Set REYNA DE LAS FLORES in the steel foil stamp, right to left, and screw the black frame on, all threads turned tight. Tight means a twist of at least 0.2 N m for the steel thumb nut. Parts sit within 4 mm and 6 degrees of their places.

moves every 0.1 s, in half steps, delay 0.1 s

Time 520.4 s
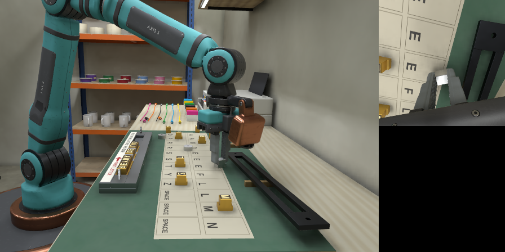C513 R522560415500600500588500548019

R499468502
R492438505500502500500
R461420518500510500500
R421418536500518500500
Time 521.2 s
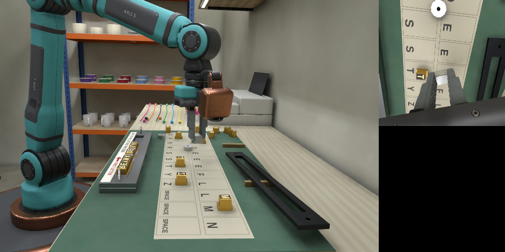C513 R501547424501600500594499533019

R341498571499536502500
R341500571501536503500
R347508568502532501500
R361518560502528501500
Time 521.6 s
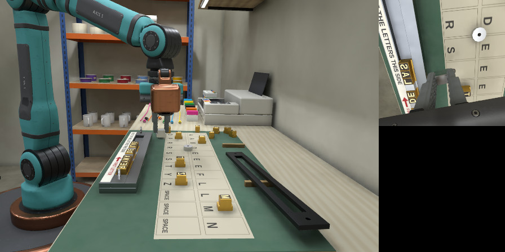C513 R480547434500600500599500517019

R399532541500520500500
R441542520
R475536506
hold
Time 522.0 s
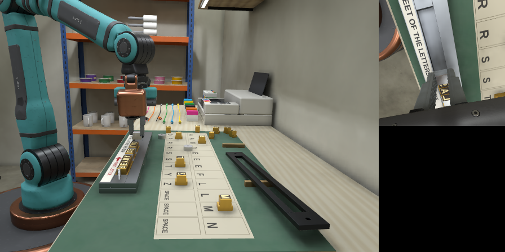C513 R464552441500600500600500506019

R496506500500502500500
hold
hold
R499498502500500500500
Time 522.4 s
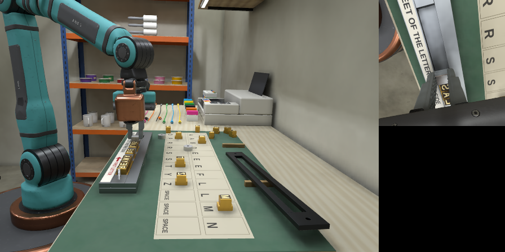C513 R464554441500600500600500505019

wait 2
R499504497
R500510496
R500516496
R500520496
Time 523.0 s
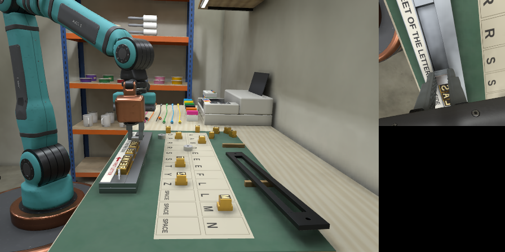C513 R464555440500600500600500505019

R499516494
R499510494
R499502494
hold
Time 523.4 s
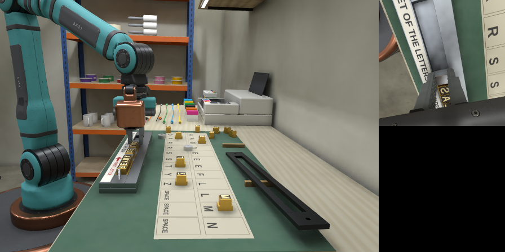C513 R464557439500600500600500505019

hold
hold
R498498499500500500513
hold
hold
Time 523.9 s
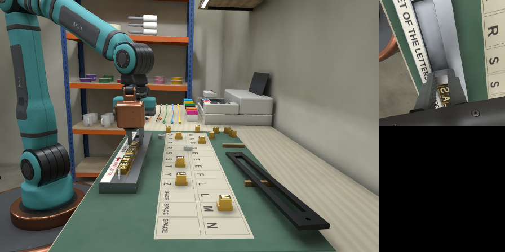C513 R464557439500600500600500505020

hold
R501484506498498499500
R505460510498494499500
R521446534500480500500
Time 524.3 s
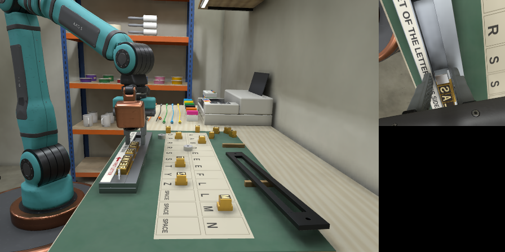C513 R464557439500600500600500505032

R546452571500460500500
R569470604500438500500
R584484626500422500500
R591494634500410500500
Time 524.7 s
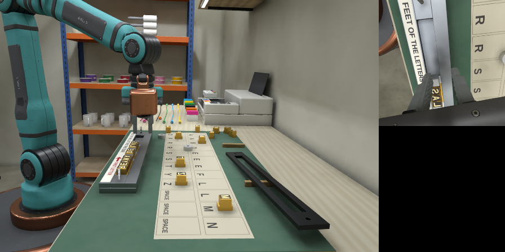C513 R472550449500600499596500527032

R594498636502402501500
R593498638503398499500
R593500638503396499500
R593498638503398499500
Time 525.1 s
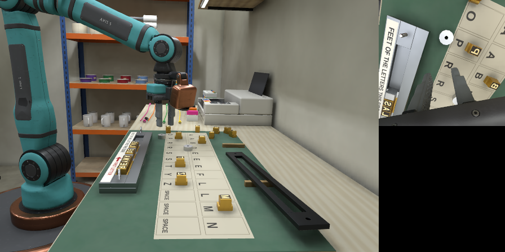C513 R487549470499600499570501571032

R593500638501400498500
R593500635501410498500
R587504629501420498500
R575508610503438499500
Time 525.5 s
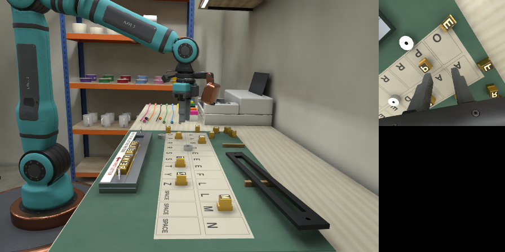C513 R502549491500600499525501597032

R556516584503458499500
R534518554503476499500
R518514528
hold
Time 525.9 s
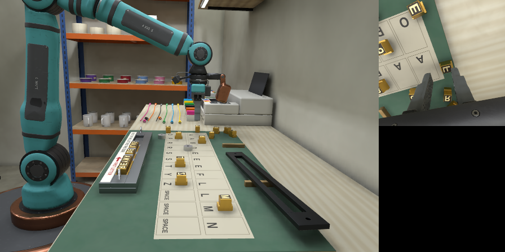C513 R511552504500600499502501600032

hold
R500498500500500500500
hold
hold
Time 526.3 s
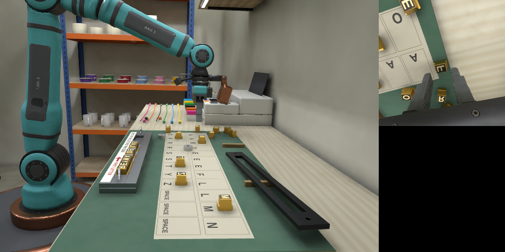C513 R511553505500600500501500600032

R497516501
R498532499
R498544499
R498542499
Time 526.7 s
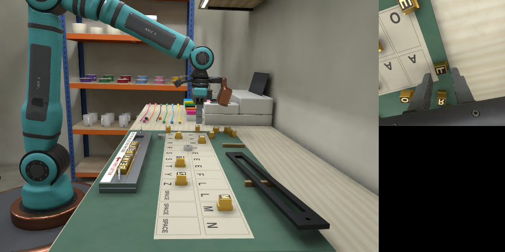C513 R511555505500600500501500600032

R498528499
hold
hold
hold
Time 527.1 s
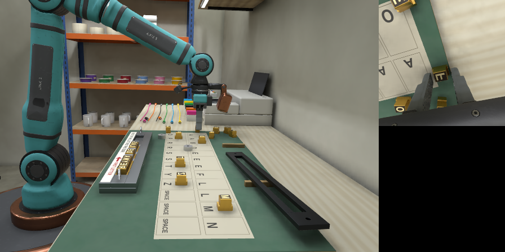C513 R511560504500600500501500600032

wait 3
R497498498
hold
hold
R498498499500500500468
R498498499
hold
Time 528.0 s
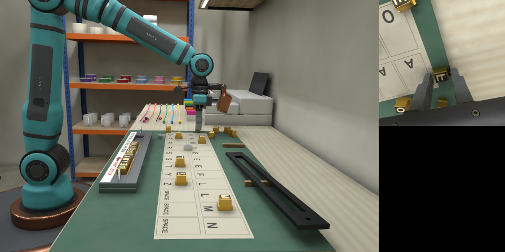C513 R511560504500600500501500600019

hold
R498482499
R498454499500498500500
R486430482500484500500
R460418451500462500500
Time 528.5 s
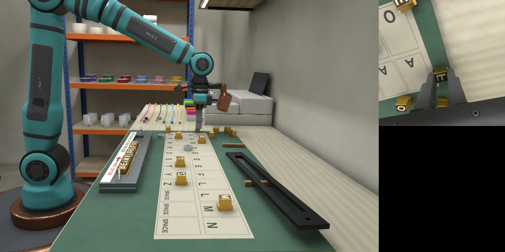C513 R511557504500600500500500600019

R434430417500438500500
R412452391500420500500
R400476377500406500500
R395492369500396500500
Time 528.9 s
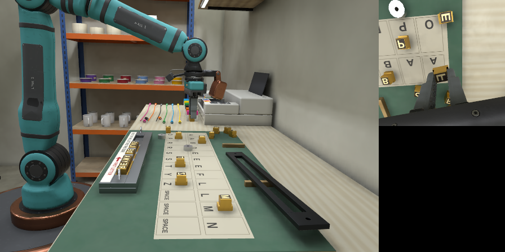C513 R501547492500600500468500595019

R392496367500390500500
R392498367499386502500
R390498366497388501500
R392500367497390501500
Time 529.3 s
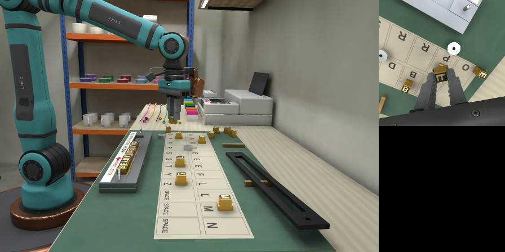C513 R487547474501600501426500567019

R395504369497400501500
R399512374497410501500
R419526395499430502500
R444540427499452502500
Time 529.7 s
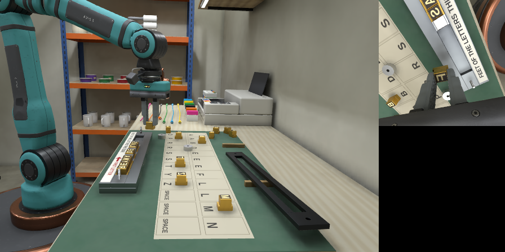C513 R469548452501600501401501512019

R470542460499472502500
hold
R496514495
R498502499
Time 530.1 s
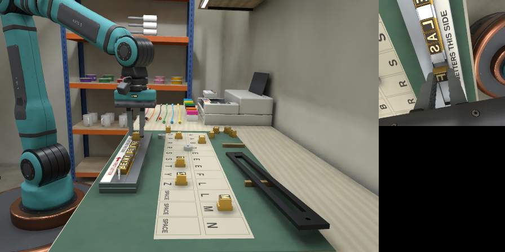C513 R464553445500600501400500495019

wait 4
R499498502
hold
hold
R501504498
R500508496
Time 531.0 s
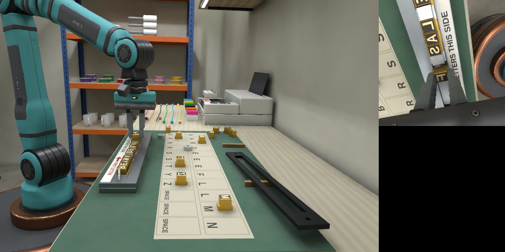C513 R464554445500600500400500495019

R500516496
R500518496
R499516494
R499510494
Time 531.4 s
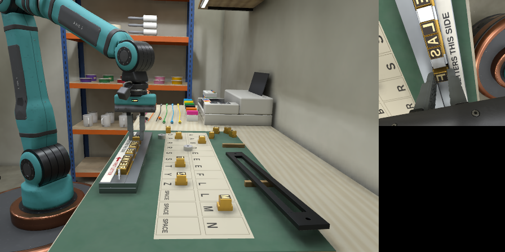C513 R464556444500600500400500495019

hold
hold
hold
R498500499498500499513
hold
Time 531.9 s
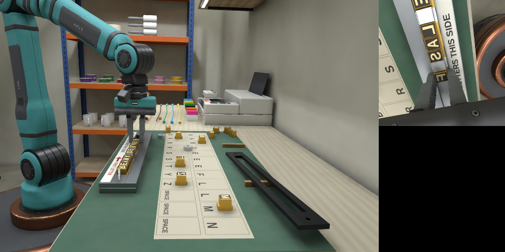C513 R464557443500600501400500495019

hold
hold
R502482504500502500500
R511458509500506500500
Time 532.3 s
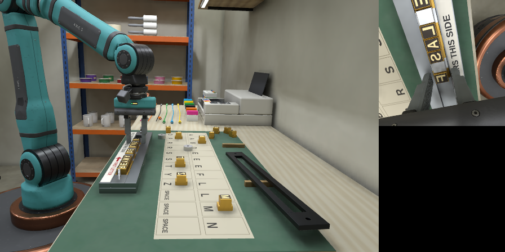C513 R464558443500600500400500495032

R540444527500518500500
R582452551500534500500
R619470574500550500500
R641486588500562500500
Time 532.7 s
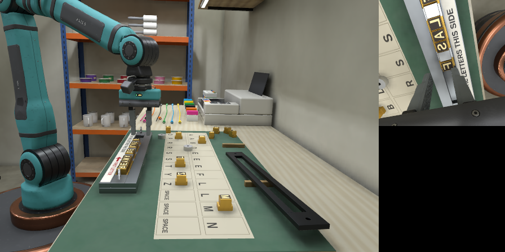C513 R471550447500600500400500506032

R648494595500570500500
R650496596501576498500
R652498597501578498500
R652498597501580498500
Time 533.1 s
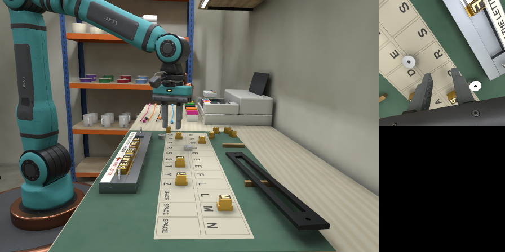C513 R492549459499600499407500537032

R652500597501580498500
R652500597501578498500
R650500596501572498500
R646502591501564498500
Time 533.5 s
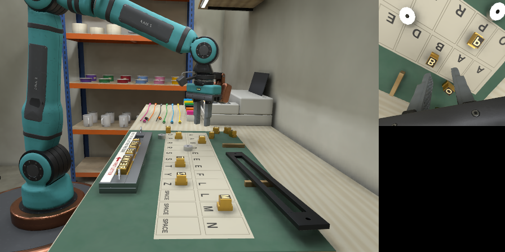C513 R519549476499600499435500576032

R626508578501550498500
R597516560501536498500
R560518540
R531512522
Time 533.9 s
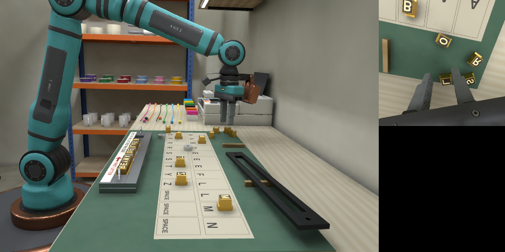C513 R536551487499600500456500590032

R512506507501504498500
hold
hold
hold
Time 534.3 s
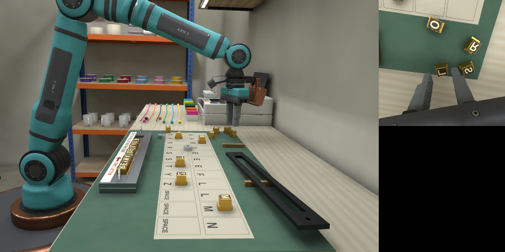C513 R541553489500600500460500592032

hold
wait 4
R497514498
R497530498
R497542498
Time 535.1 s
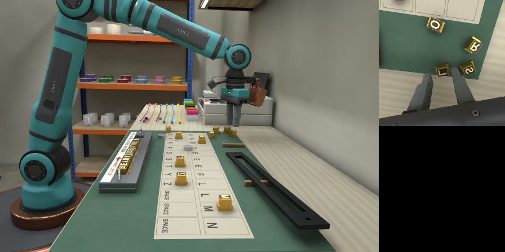C513 R541554489500600500460500592032

R498542499
R497528501
hold
R497504501
